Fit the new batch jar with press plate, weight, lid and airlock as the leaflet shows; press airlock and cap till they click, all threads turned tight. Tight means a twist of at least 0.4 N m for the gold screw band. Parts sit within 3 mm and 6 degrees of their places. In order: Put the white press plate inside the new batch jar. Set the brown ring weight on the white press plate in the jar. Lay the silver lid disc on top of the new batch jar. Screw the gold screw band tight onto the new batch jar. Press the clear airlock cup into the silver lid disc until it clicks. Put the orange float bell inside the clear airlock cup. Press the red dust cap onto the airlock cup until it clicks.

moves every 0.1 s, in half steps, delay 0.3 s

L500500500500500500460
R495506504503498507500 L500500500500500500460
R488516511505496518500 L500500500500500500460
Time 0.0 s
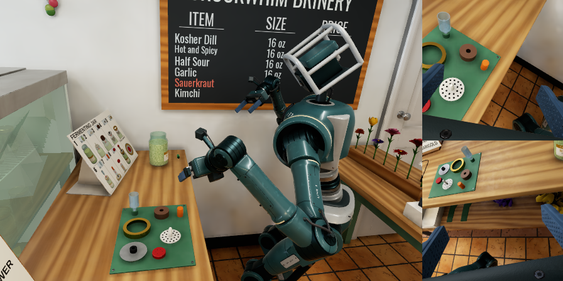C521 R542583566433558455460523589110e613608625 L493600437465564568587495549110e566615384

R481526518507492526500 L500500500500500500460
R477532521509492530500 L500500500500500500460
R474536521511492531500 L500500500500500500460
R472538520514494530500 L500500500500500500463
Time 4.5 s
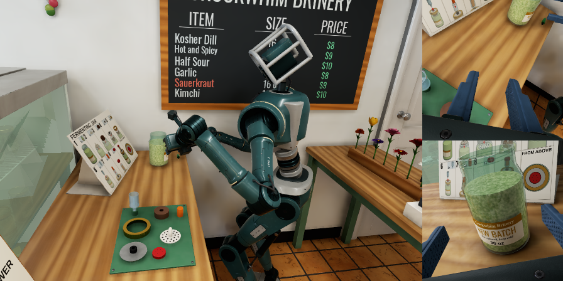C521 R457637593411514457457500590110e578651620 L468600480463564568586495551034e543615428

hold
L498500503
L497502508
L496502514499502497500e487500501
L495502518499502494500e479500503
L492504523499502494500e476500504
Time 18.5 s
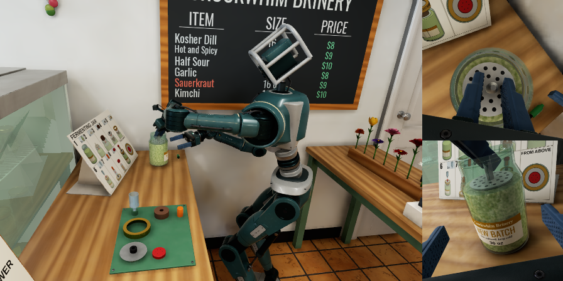C521 R457637594411514457457500590110e578651620 L436625586455582534561500579022e471574493

L498468422500480500540
L498490401500478500538
L499504392500478500500
L503516390500476500500
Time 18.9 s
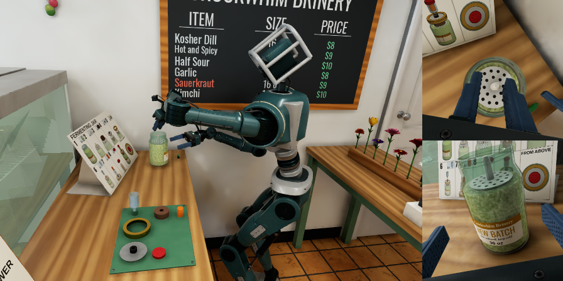C521 R457637594411514457457500590110e578651620 L436613581453583531556500583031e472567489

L508522390498476499500
L509526391498476499500
L511530392498476499500e538512420
L515534393500476500500
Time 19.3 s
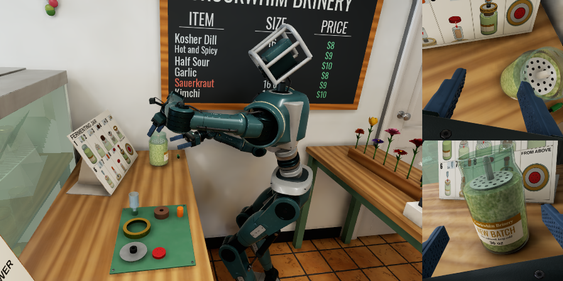C521 R457637594411514457457500590110e578651620 L436614555448582522539500592069e478569466

L519532395500476500500
L520536396498476499500
L520536396498476499500
L525538397500476500500
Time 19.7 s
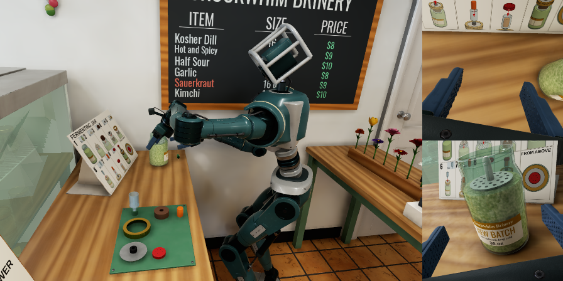C521 R457637594411514457457500590110e578651620 L439619534445582514524500597069e485572453

L528538399500476500500
L531540401498476499500
L533540402498476499500
L536542402500474500500
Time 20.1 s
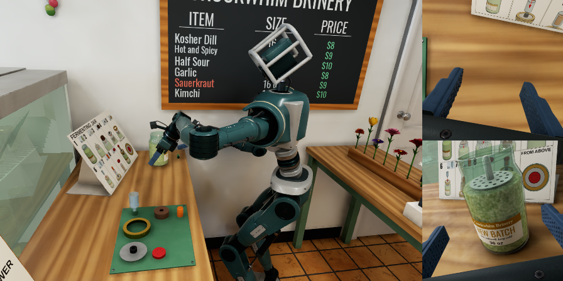C521 R457637594411514457457500590110e578651620 L444627511444583504506500600069e498577438

L538542403500476500500e586510461
L538542410500478500500e584508467
L535538418500478500500e576508476
L527530437498482499500
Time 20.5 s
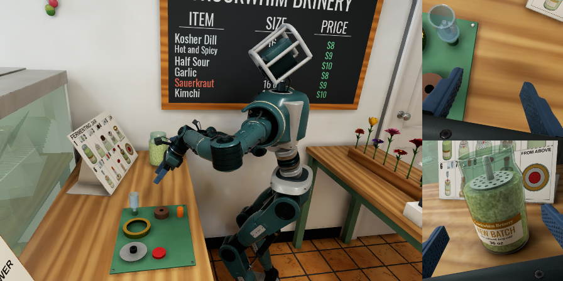C521 R457637594411514457457500590110e578651620 L451636490444583493488500599069e515580427

L519522460499490497500
L511514479500494500500
L504504493500498500500
hold
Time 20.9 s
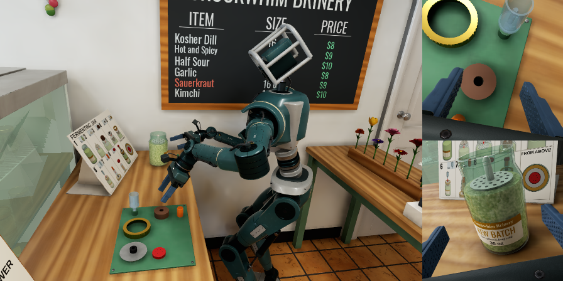C521 R457637594411514457457500590110e578651620 L459645471446583484472500596069e533581421

hold
L491512499
L485526497
L485538497
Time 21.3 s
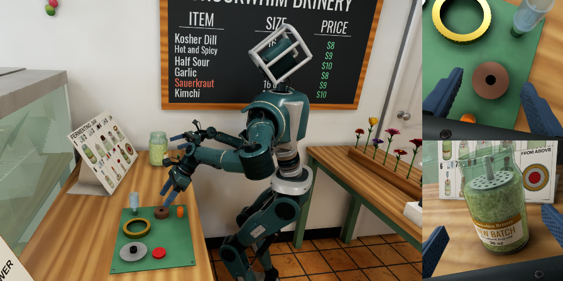C521 R457637594411514457457500590110e578651620 L460646470447583484470500596069e533581421

L488542500
L493538500
L496530499
L500518500
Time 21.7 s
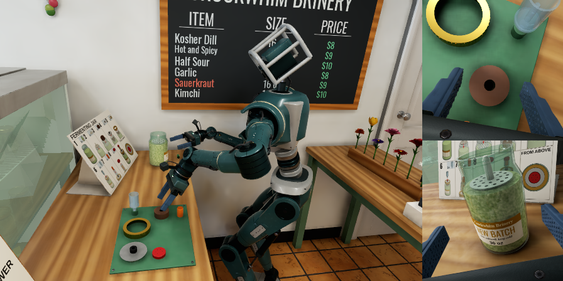C521 R457637594411514457457500590110e578651620 L458651469447583484470500596069e530581422

hold
hold
L500498500500500500497
hold
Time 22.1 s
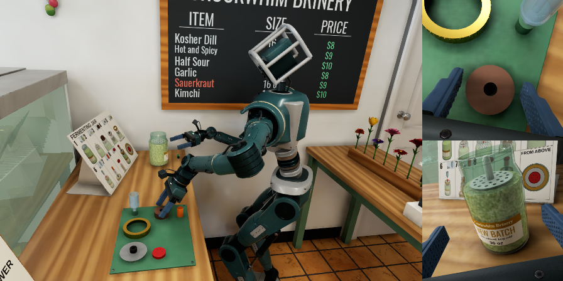C521 R457637594411514457457500590110e578651620 L456658469447583484471500596069e526581423

L500500500500500500497
hold
L500500500500500500497
hold
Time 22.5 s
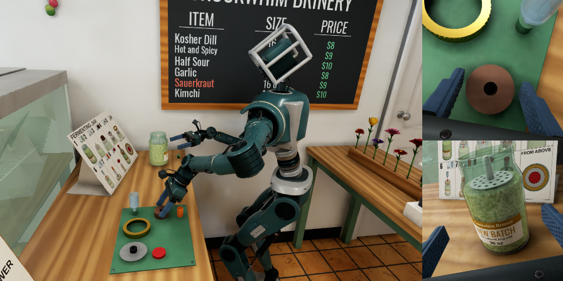C521 R457637594411514457457500590110e578651620 L457658469447583484471500596066e526580423

L500500500500500500497
hold
L500500500500500500497
hold
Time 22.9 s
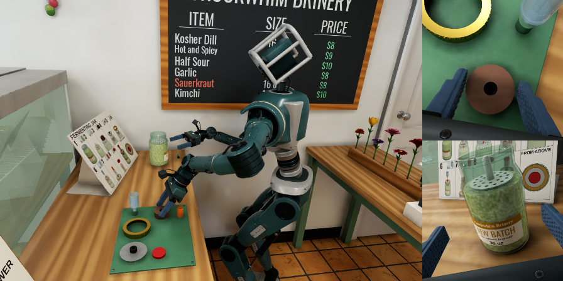C521 R457637594411514457457500590110e578651620 L456658469447583484471500596057e526580423

L500500500500500500497
hold
hold
hold
L498486503500502500500
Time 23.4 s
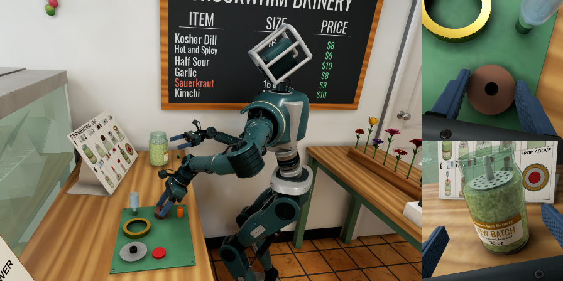C521 R457637594411514457457500590110e578651620 L457658469447583484471500596053e526580423

L498468511500504500500
L495452530500510500500
L492444552500516500500
L489442572500520500500
L488440581500522500500
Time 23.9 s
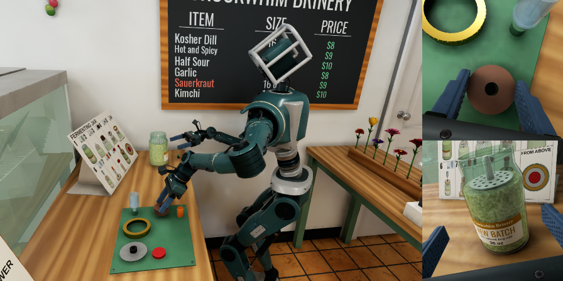C521 R457637594411514457457500590110e578651620 L456653471446583485473500596053e527580422

L486442584500522500500
L486444587500522500500
L487446589500524500500
L487448589500524500497
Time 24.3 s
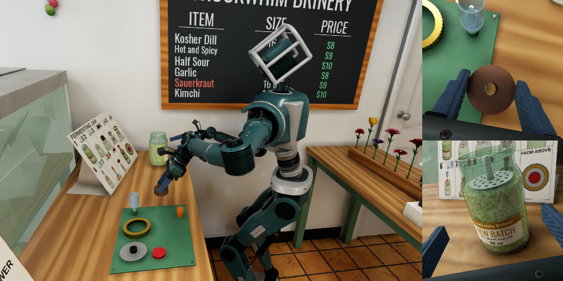C521 R457637594411514457457500590110e578651620 L454640486445583493488500599053e521580425

L486452591502522501500
L486454594502522501500e434476553
L486456594500522500500e434468560
L486456594499522502500
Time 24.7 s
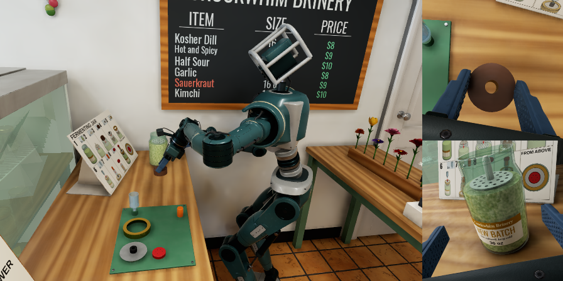C521 R457637594411514457457500590110e578651620 L451629506445583503505500600052e506579432

L488460595500524500500
L487462597502524501500
L486466598502522501500
L487468599500522500500
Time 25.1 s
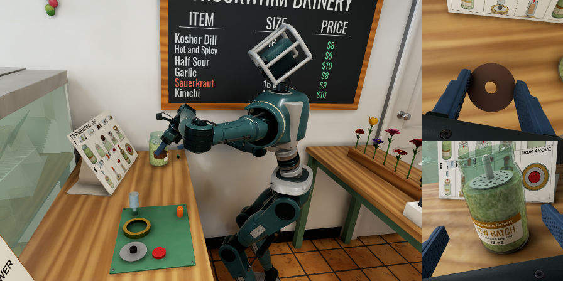C521 R457637594411515457457500590110e578651620 L448619527446583512522500598052e492573444

L486472601500524500500
L486478601502524501500e469482573
L486486601502522501500e473484573
L486492601502522501500e476492580
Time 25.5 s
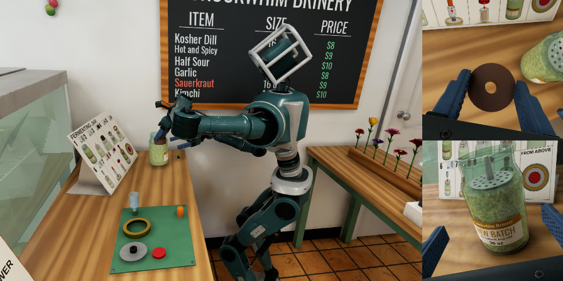C521 R457637594411514457457500590110e578651620 L445612548449583521538500592052e481568460

L488504595502522501500e481498576
L489512586502520501500e485508567
L493516562500514500500e490510551
L495516540500510500500e494510534
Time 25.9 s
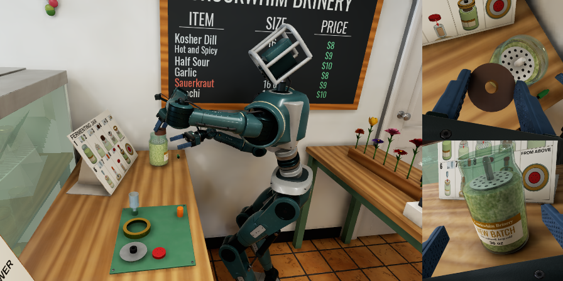C521 R457637594411514457457500590110e578651620 L441609571453583530554500584052e475565477

L497510519e498506511
hold
hold
hold
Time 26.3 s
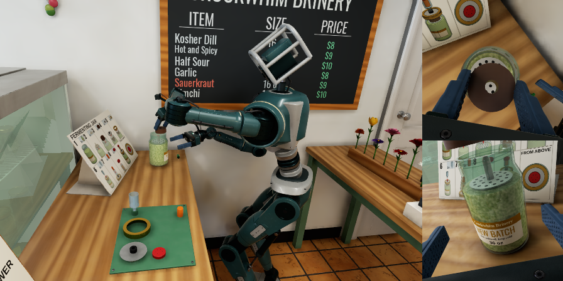C521 R457637594411514457457500590110e578651620 L440613583456583534562500579052e472567490

hold
L492500504500500500496
L485504512500500500509
L485508512
L489510510
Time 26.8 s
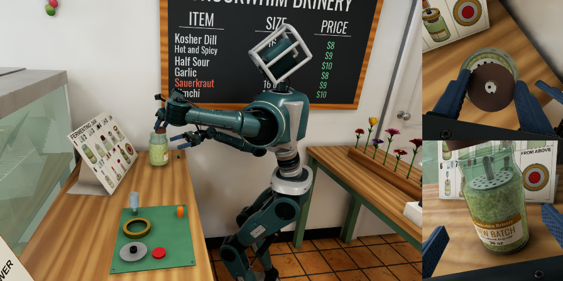C521 R457637594411514457457500590110e578651620 L440613583456583535562500579052e472567489

L494512506
L496516502
L497518501
L499516502
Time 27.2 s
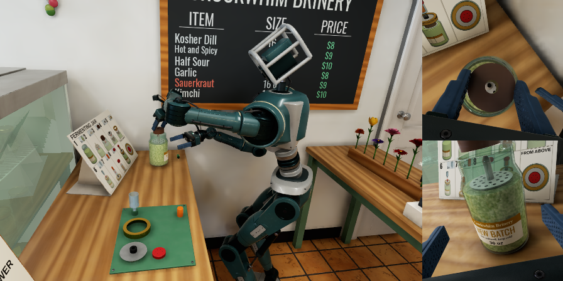C521 R457637594411514457457500590110e578651620 L437614585456583535562500579052e472568492

L500512500
L501508498
L501504498
hold
